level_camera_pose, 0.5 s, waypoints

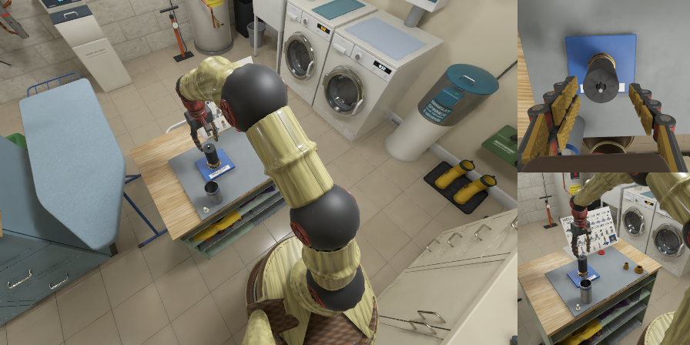R -220 726 568, 0 100 1, 82 0 58, 65. Camera 1732, 0 87 49, 100 0 0
R445682392500600501582500558065

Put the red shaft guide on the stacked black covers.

R457684417500600500582500558065
